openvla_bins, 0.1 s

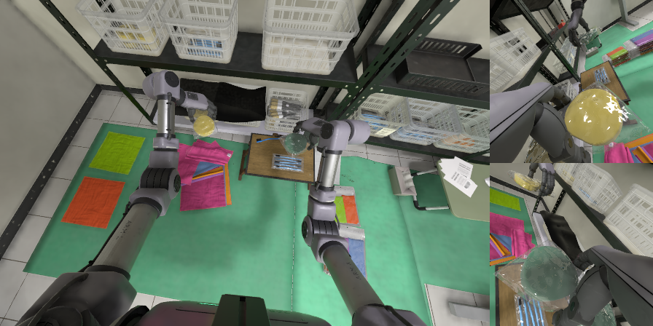R 246 -101 694, -2 34 94, -52 -80 29, 72, tips 16 0 124, 24 87 125, 5 88 126, -14 83 122, -36 83 109. L -180 -197 725, 3 35 93, -96 26 -7, 74, tips 15 2 124, 24 -87 125, 5 -87 125, -14 -83 122, -36 -83 109. Base. Camera 1127, 0 -36 -93

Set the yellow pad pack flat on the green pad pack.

128 128 128 128 128 128 152 128 128 128 128 128 128 128 128 128 128 128 128 128 128 128 128 128 129 128 128 128 156 128 128 128 128 128 128 128 128 128 128 128 128 128 128 128 128 128 128
